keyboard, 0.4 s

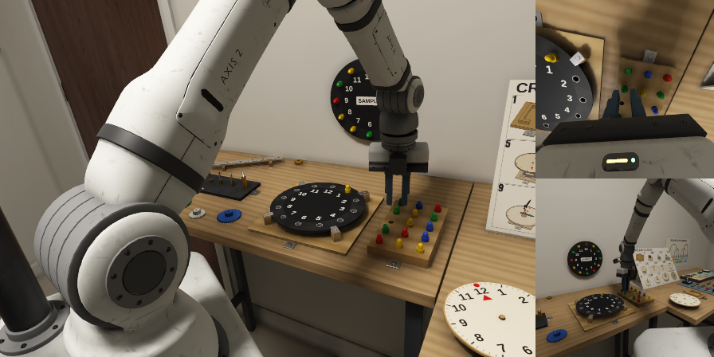R 221 418 703, -1 100 0, 95 1 -31, 19. Base. Camera 475, -6 43 90, 99 13 0

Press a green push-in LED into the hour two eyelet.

> f14 x19
